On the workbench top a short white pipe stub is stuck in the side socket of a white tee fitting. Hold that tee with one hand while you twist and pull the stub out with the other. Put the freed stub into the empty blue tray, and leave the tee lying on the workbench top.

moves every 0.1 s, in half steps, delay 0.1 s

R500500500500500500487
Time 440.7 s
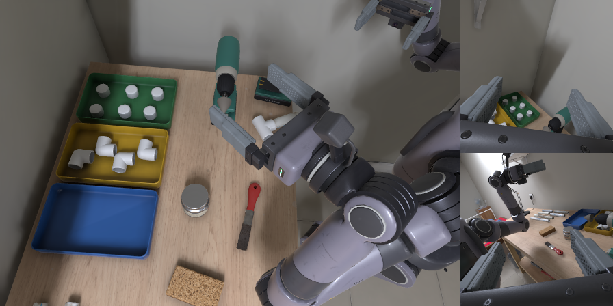C562 R580614377438506422423514562094e655669422 L505586316434508574574494567094e530651257

R486504491504502498500
R465512475508504492500
R440524460513506485500
R424534451519510481500
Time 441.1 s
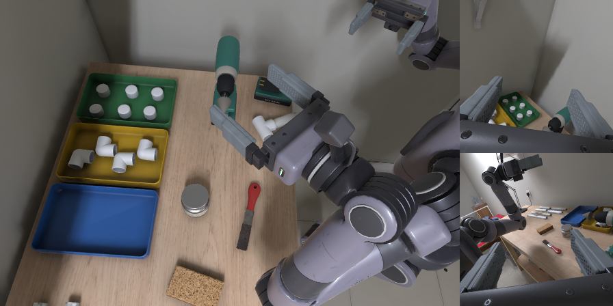C562 R573616372437514424425515565081e651666423 L505586316434508574574494567094e530651257

R418542449523512479500
R418550451525512477500e439456486
R422556459525512475500e441458478
R427562467525514475500
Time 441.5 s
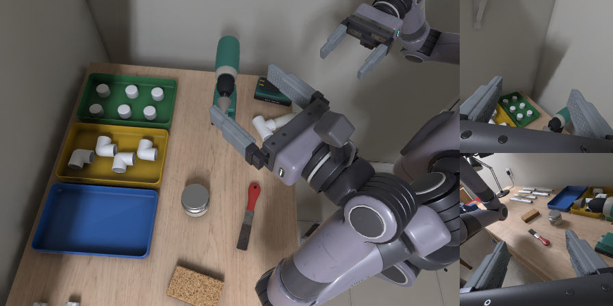C562 R556626362436538433433514573081e638656420 L505586316433508574574494567094e530651257

R435566477525514475500
R441572484525512475500
R448574494525512475500
R454578502525514475500
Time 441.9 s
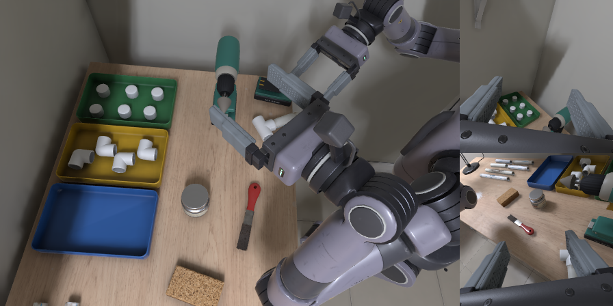C562 R543641358439560448442512581081e629649415 L505586316433508574574494567094e530651257

R462584509525514475500
R469588515525512475500
R477588523525510475500
R483590531525510477500e483496477
